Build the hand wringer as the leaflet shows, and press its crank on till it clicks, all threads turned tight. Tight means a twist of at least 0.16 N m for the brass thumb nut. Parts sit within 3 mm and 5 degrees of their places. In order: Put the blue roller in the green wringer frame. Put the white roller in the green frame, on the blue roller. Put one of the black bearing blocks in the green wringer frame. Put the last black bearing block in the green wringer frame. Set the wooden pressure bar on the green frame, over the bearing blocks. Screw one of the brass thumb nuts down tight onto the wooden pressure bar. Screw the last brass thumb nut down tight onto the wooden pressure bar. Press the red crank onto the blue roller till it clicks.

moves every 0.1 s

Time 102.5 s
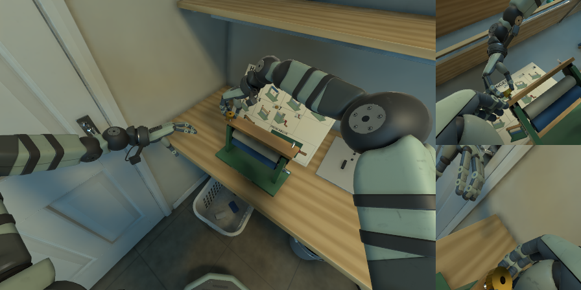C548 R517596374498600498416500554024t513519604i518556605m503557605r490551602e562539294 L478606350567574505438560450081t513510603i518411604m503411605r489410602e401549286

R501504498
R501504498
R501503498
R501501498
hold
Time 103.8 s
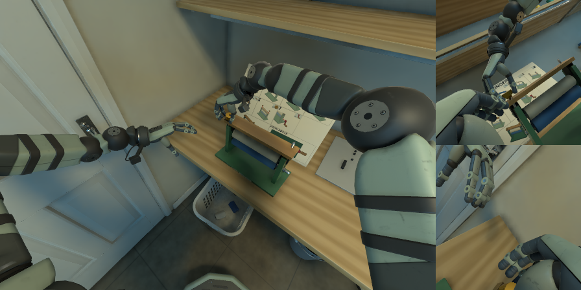C548 R511598369500600499416501554029t513517605i518558606m503559605r490553602e560536292 L478607350567574505438560450081t513510603i518411604m503411605r489410602e401549286

R511498480t500498500i500505500m500504500r500505500
R522499498t500499500m500503500r500508500
R523500516r500505499
R524501527
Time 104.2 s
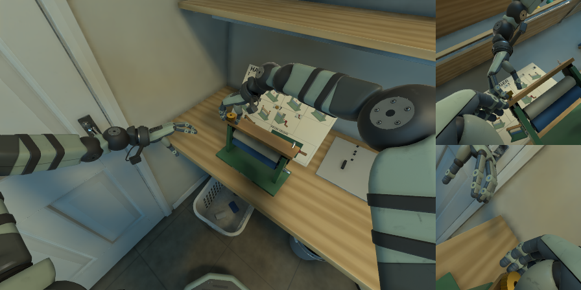C548 R518598371500600499415500553036t513515605i518562606m504566606r490566603e566535292 L478606350567574505438560450081t513510603i518411604m503411605r489410602e402549287

R521501527r499494499
R505501522
R487500512
R473499489r500501500
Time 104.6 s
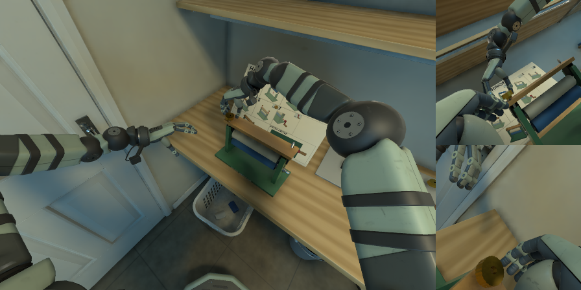C548 R518598378500600499416501554035t513515605i518563606m503563605r489561602e560544296 L478607350567574505438560450081t513510603i518411604m503411605r489410602e401549286

R471498468r500502500
R488498462
R509498470t505507500
R522499493
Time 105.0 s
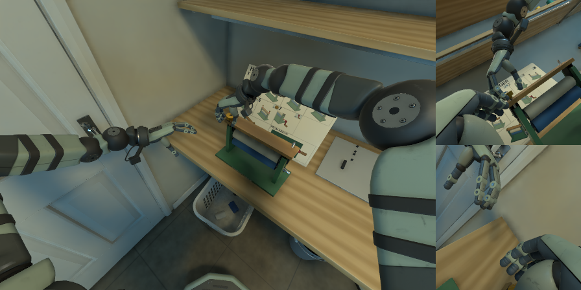C548 R515598367501600500416501554035t513515605i518563606m503562605r490564602e564533291 L478606350567574505438560450081t513510603i518411604m503411605r489410602e402549287

R521500514t500501500
R521502526
R521502528r499494500
R508501522i499500500
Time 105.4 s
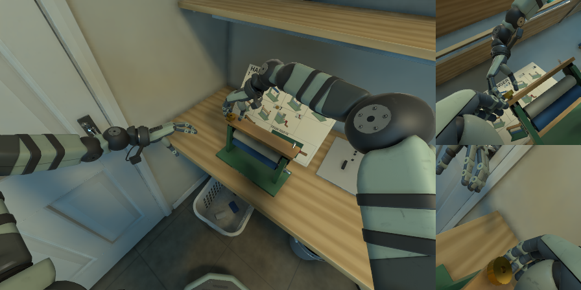C548 R521598376500600499416501554037t513516605i519567606m503563605r489563602e565539294 L478607350567574505438560450081t513510603i518411604m503411605r489410602e402549287

R491500515r500499500
R476499494i499497499
R470499471
R483497462t502501500
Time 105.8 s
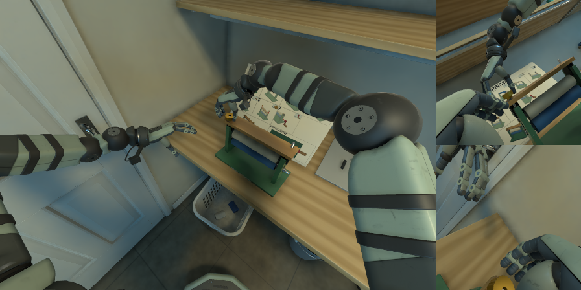C548 R511598371500600499416501554039t509511605i517562605m503562605r489563602e559539294 L477607349567574505438560450081t513510603i518411604m503411605r489410602e401549286

R504498467t506507500i500501500
R520499488
R522500510t501501500
R521501524m500501500r500499500
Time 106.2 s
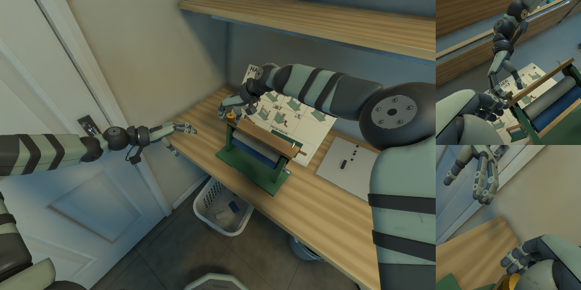C548 R516598369500600500415500553034t513516605i517563605m503562605r490568603e565534292 L478606350567574505438560450081t513510603i518411604m503411605r489410602e402549288

R522502528
R512501524m500496500r500497500
R494500517i499496500m500497500r500499500
R477499498i500496500
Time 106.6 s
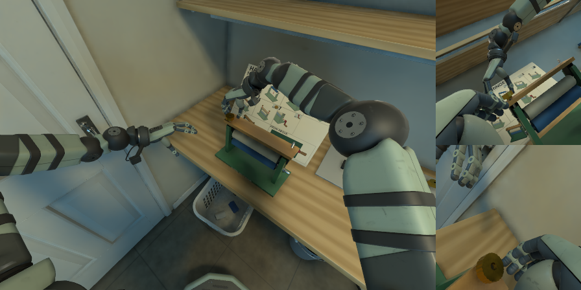C548 R518598378500600499416501554035t513516605i517563605m504563605r490563602e560544296 L478607350567574505438560450081t513510603i518411604m503411605r489410602e401549286

R470499475i500499500
R480498463
R499498465t506507500
R518498483
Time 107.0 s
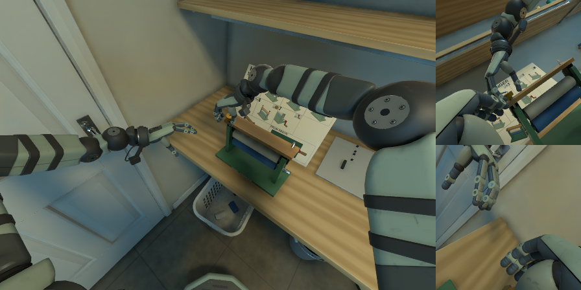C548 R514598367501600500416501554035t513515605i518563605m503563605r490563602e563533291 L478606350567574505438560450081t513510603i518411604m503411605r489410602e402549287

R523500506t500501500
R521502522
R522502528
R515501525r499496499
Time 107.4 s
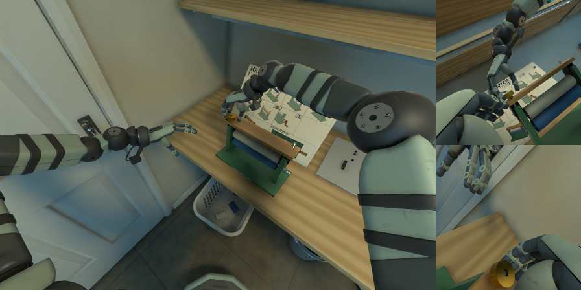C548 R521598375500600499415501553037t513516605i518567605m504564606r490564602e565538294 L478607350567574505438560450081t513510603i518411604m503411605r489410602e402549287

R498500519
R481500503i499495500
R471499479i500499500r500501500
R477497464
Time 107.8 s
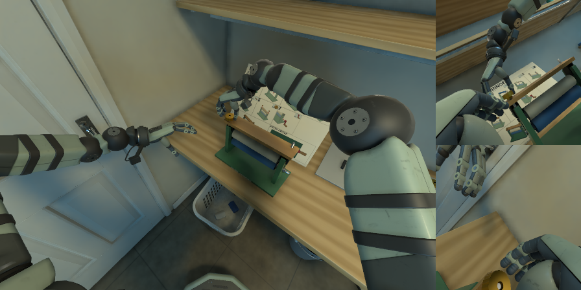C548 R513599373501600499416501554040t508510605i517562605m503563605r489563602e559541295 L477607349567574505438560450081t513510603i518411604m503411605r489410602e401549286

R495498464t505505500e515474485
R515499479t503505500
R522500502t501502500
R521501519
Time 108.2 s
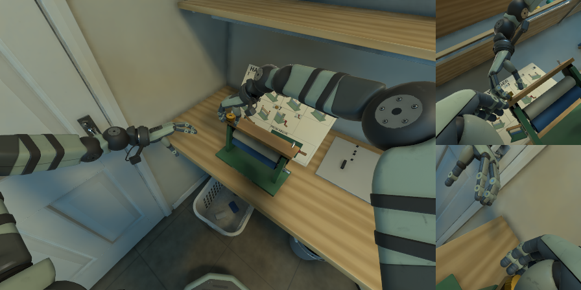C548 R516598368500600500415500553034t513516605i518563605m503563605r490567602e565533292 L478606350567574505438560450081t513510603i518411604m503411605r489410602e402549288

R521501527r500496500
R517501526r500495500
R501500520m499495499r500498500
R484500508i499495500m500499500
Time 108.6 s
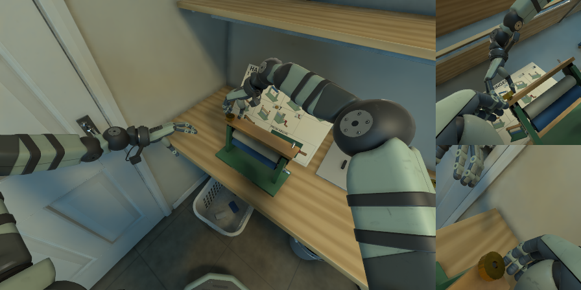C548 R519599378500600499416501554034t513516605i518564605m503562605r490563602e562543296 L478607350567574505438560450081t513510603i518411604m503411605r489410602e401549286

R472499484i500498500
R474498465r500501500
R491498462
R511498474t505506500i500501500
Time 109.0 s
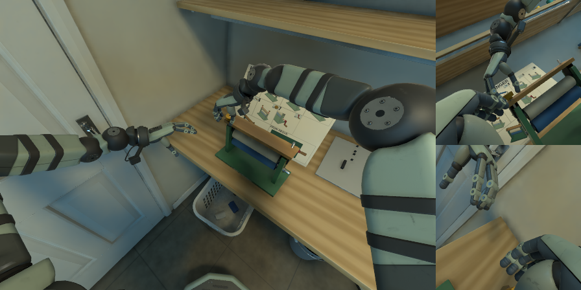C548 R513598368501600500416501554035t512515605i518562605m503563605r489563602e562534292 L478606350567574505438560450081t513510603i518411604m503411605r489410602e402549287

R522500497t501502500
R521501517
R521502527t499500500r499497500
R519502527r499494499
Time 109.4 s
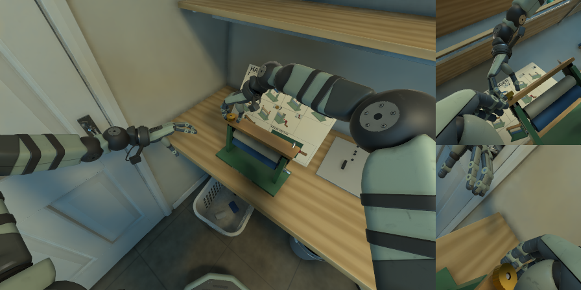C548 R520598374500600499415500553037t513516605i518566606m504566606r489564602e565537293 L478607350567574505438560450081t513510603i518411604m503411605r489410602e402549287

R505501521m499495499r500498500
R487500512i499495500
R473498489
R472498467i500499500m500501500
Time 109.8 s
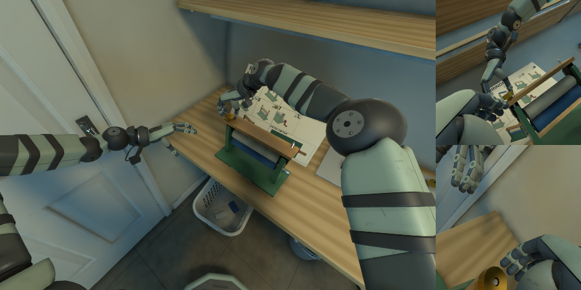C548 R514599375501600499416501554039t506511605i518562606m503562605r489563602e559543295 L477607349567574505438560450081t513510603i518411604m503411605r489410602e401549286

R487498461t504502500m500501500
R508498470t507507500
R521499493t502502500
R522501514
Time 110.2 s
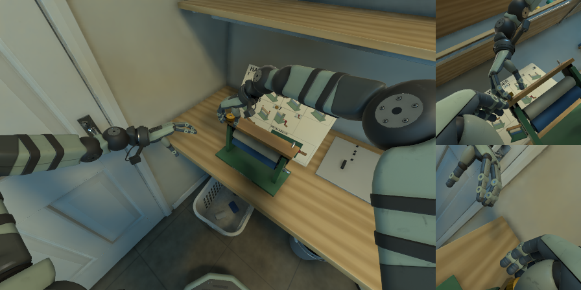C548 R516598368500600500415500553034t513516605i518562606m503563605r490567603e565533291 L478606350567574505438560450081t513510603i518411604m503411605r489410602e402549288

R521502526
R521502528m500499500
R508500522
R491500515
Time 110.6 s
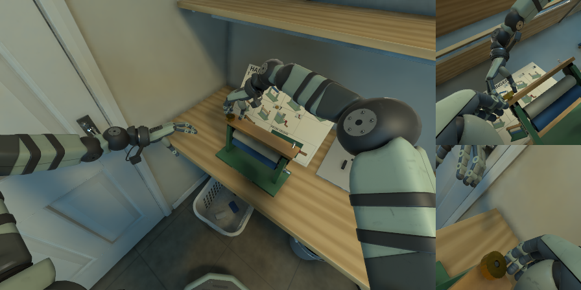C548 R520599378500600499416501554035t513516605i518564606m503563605r490563602e563542295 L478607350567574505438560450081t513510603i518411604m503411605r489410602e401549286

R485499499
R492499485
R500498483
hold
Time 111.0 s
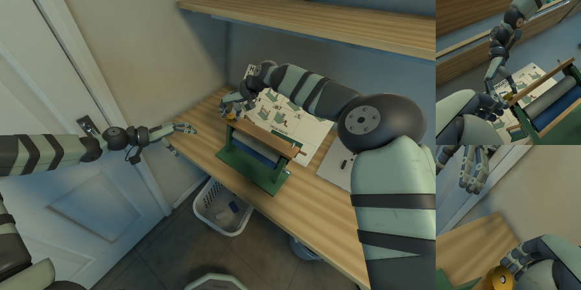C548 R517599374500600499416501554035t512515605i518563606m503563605r490563602e562540295 L478606350567574505438560450081t513510603i518411604m503411605r489410602e402549287

hold
R501500499
hold
hold
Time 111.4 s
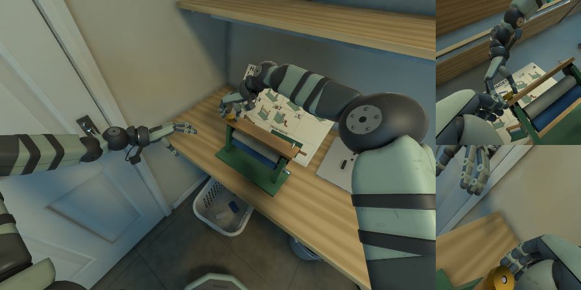C548 R517599374500600499416501554035t513515605i518563606m503563605r490563602e562539294 L478607350567574505438560450081t513510603i518411604m503411605r489410602e401549286

hold
hold
hold
R502499499
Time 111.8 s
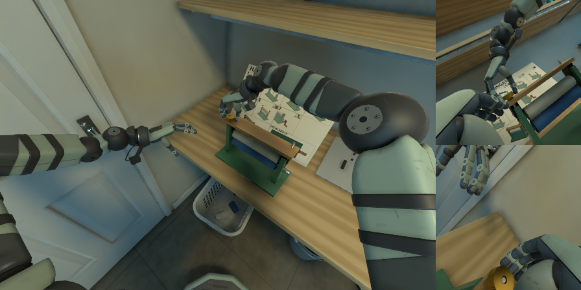C548 R517599374500600499416501554035t513515605i518563606m503563605r490563602e562539294 L478607350567574505438560450081t513510603i518411604m503411605r489410602e401549287

hold
hold
hold
R488499488
R478499479
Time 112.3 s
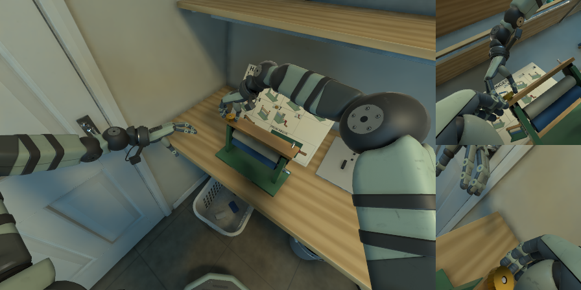C548 R515599373500600499416501554035t513515605i518563606m503563605r490563602e561538294 L478607350567574505438560450081t513510603i518411604m503411605r489410602e401549286

R490498476
R512498481e517489492
R523499498
R521500516
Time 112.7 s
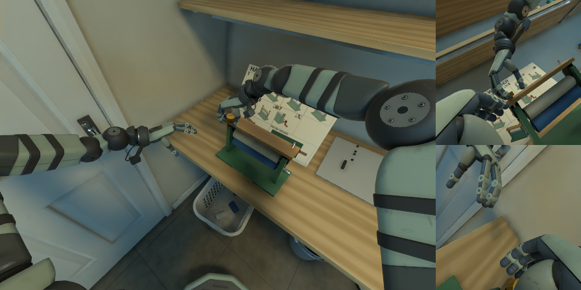C548 R516598367500600499415500553035t513515605i518563606m503563605r490567603e566533291 L478606350567574505438560450081t513510603i518411604m503411605r489410602e402549287

R521501526
R519502527r499493499
R505501522m499494499r500498499
R488500512
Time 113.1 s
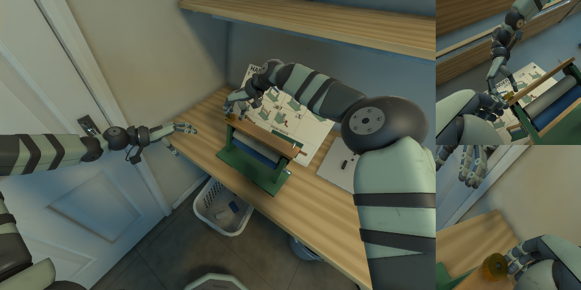C548 R521599377500600499416501554036t513515605i518565606m503563605r489562602e563542296 L478607350567574505438560450081t513510603i518411604m503411605r489410602e402549287

R473499488501500500500m500499500r500501500
R471499466m500501500
R488498461
R510498472t504506500
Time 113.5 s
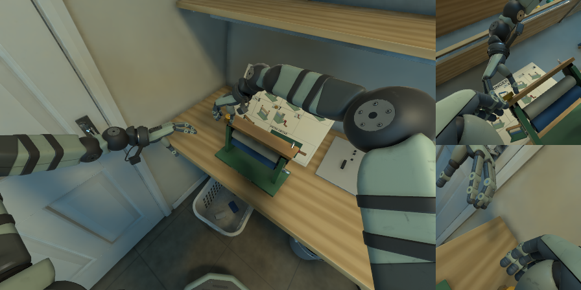C548 R511599369500600500416500554036t512514605i518563606m503563605r490563602e562534292 L477606349567574505438560450081t513510603i518411604m503411605r489410602e401549286

R522499496
R522501516t500501500
R521502526
R521501528m500499500r499494500
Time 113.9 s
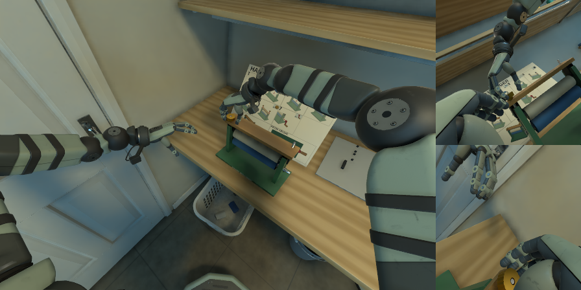C548 R519598372500600500415500553037t513516605i518563606m504568606r490566602e566537293 L478607350567574505438560450081t513510603i518411604m503411605r489410602e402549287

R507500522m500494499
R492500515r500499500
R485499498m500499500
R492499484
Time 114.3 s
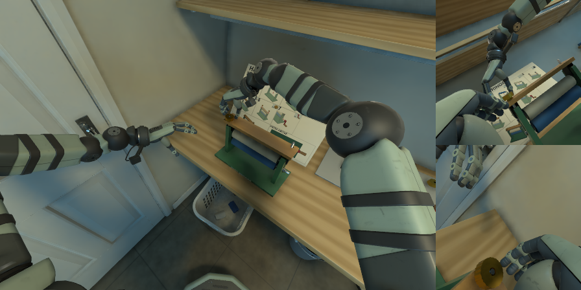C548 R517599378500600499416501554034t513516605i518563606m504562605r490563602e560543296 L477607349567574505438560450081t513510603i518411604m503411605r489410602e401549286

R500497483
hold
hold
R501501500
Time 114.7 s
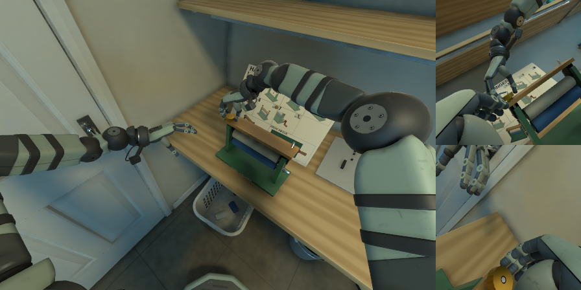C548 R517598374500600500416500554034t512516605i518563606m503563605r490563602e562539295 L478606350567574505438560450081t513510603i518411604m503411605r489410602e401549287

hold
hold
hold
R501499497
